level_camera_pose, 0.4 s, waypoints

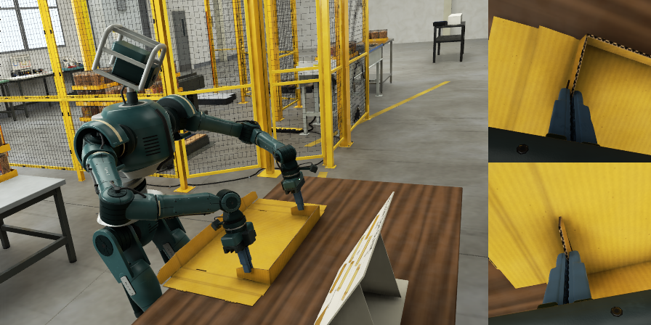R -51 687 1146, 19 98 -12, 49 1 87, 2. L 151 689 1554, 20 98 -9, -37 -1 -93, 2. Base. Camera 730, -3 30 95, 100 9 0
R487672537519598488549501587002 L538672638520598491463499407002 B500500500

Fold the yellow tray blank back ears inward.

R500673544508598481595498530000 L539674624519598505537497407000
